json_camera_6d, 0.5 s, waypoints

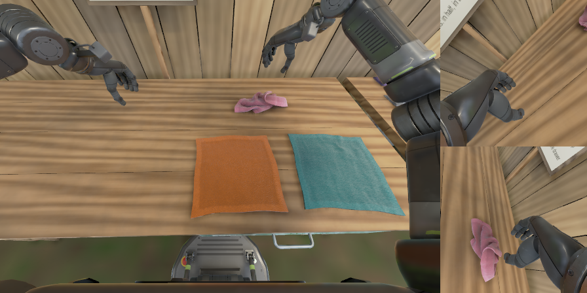R 195 -286 521, 9 42 90, -78 -54 32, 47, tips 15 16 124, 21 77 125, 4 78 125, -13 78 121, -28 80 109. L -302 -171 482, 0 56 83, -17 82 -55, 57, tips 15 -11 124, 21 -83 125, 4 -83 125, -12 -83 121, -28 -85 109. Base. Head 0 47. Camera 1264, 0 -56 -83
{"right": {"position": [0.195, -0.286, 0.521], "rotation": [-0.620, 0.734, -0.276, -0.779, -0.536, 0.325], "gripper": 0.047, "thumb": [0.015, 0.016, 0.124], "index": [0.021, 0.077, 0.125], "middle": [0.004, 0.078, 0.125], "ring": [-0.013, 0.078, 0.121], "little": [-0.028, 0.080, 0.109]}, "left": {"position": [-0.302, -0.171, 0.482], "rotation": [0.985, 0.139, -0.098, -0.170, 0.816, -0.553], "gripper": 0.057, "thumb": [0.015, -0.011, 0.124], "index": [0.021, -0.083, 0.125], "middle": [0.004, -0.083, 0.125], "ring": [-0.012, -0.083, 0.121], "little": [-0.028, -0.085, 0.109]}, "base": [0.000, 0.000, 0.000], "head": [-0.001, 0.822]}

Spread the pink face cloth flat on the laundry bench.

{"right": {"position": [0.216, -0.270, 0.587], "rotation": [-0.489, 0.830, -0.270, -0.864, -0.417, 0.283], "gripper": 0.047, "thumb": [0.015, 0.016, 0.124], "index": [0.021, 0.078, 0.125], "middle": [0.004, 0.078, 0.125], "ring": [-0.013, 0.078, 0.121], "little": [-0.028, 0.080, 0.109]}, "left": {"position": [-0.302, -0.172, 0.483], "rotation": [0.985, 0.139, -0.098, -0.170, 0.816, -0.553], "gripper": 0.058, "thumb": [0.015, -0.010, 0.124], "index": [0.021, -0.084, 0.125], "middle": [0.004, -0.084, 0.126], "ring": [-0.012, -0.083, 0.121], "little": [-0.028, -0.085, 0.109]}, "base": [0.000, 0.000, 0.000], "head": [0.001, 0.821]}
